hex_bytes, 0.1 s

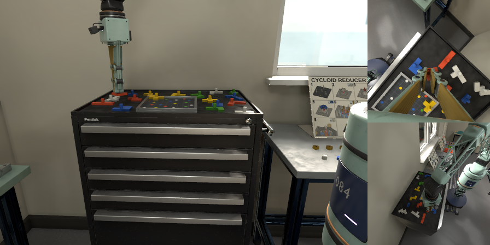R -257 149 915, -1 100 0, -50 0 86, 11. Base. Camera 232, 0 31 95, 100 0 0

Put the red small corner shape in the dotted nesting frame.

6F483B8018007FA9D8FFF800800800
